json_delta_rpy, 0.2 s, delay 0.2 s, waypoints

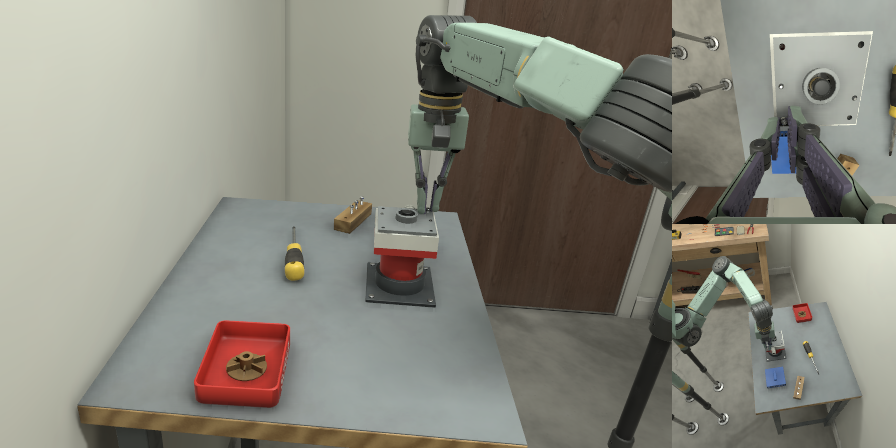R 584 -159 139, 0 1 -100, 98 -20 0, 8. Base. Camera 820 630 473, -10 -90 -43, -100 9 4

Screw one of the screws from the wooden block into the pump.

{"arm": {"position": {"x": -4.3, "y": 3.3, "z": -1.1}, "rotation": {"roll": -0.2, "pitch": 0.4, "yaw": -56.0}, "grip": 0.04}, "base": {"forward": 0.5, "left": -0.3, "turn_left": 0.0}}
